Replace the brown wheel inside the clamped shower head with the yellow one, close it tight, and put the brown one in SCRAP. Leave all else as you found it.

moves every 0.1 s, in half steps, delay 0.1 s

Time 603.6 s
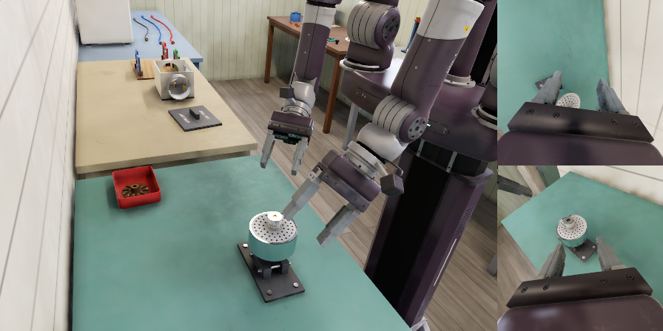C532 R526609423472557423406500534060e554509476 L530602366441575472420442513067e589495394

L515484457486488525503
L513488467488492519500
L510492479491494513500
L507496491
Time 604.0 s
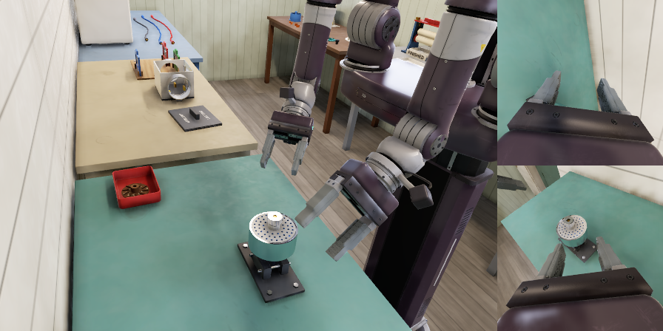C532 R526609423472557423406500534060e554509476 L533599356431559459431429513070e590498390

hold
hold
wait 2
L500498502500500502500
hold
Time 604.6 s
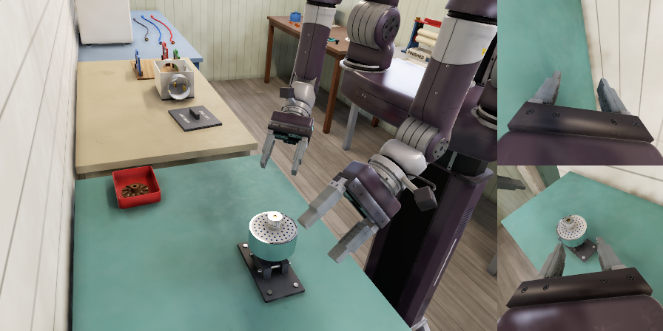C532 R526609423472557423406500534060e554509476 L534599355430558458432428513070e590499390

L500498502
hold
hold
hold
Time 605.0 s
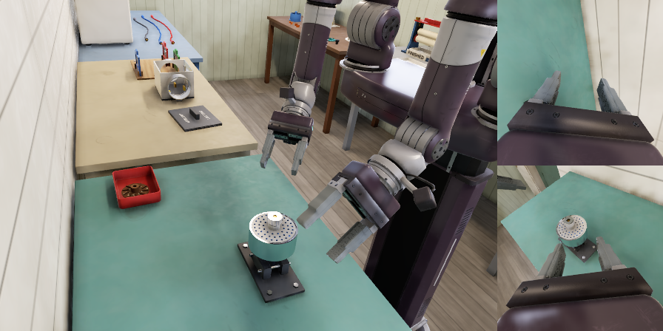C532 R526609423472557423406500534060e554509476 L533599356430557458433427514070e590499390

hold
hold
hold
hold
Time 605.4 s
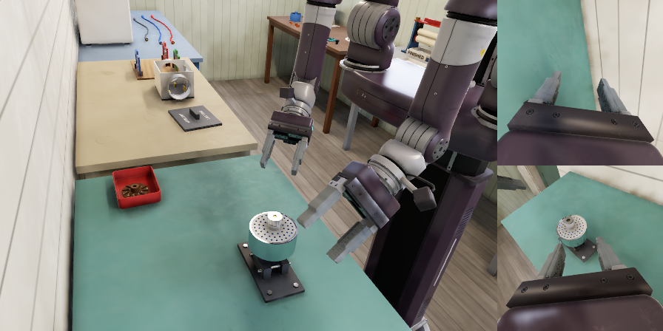C532 R526609423472557423406500534060e554509476 L533599356430557458433427513070e590499390

done
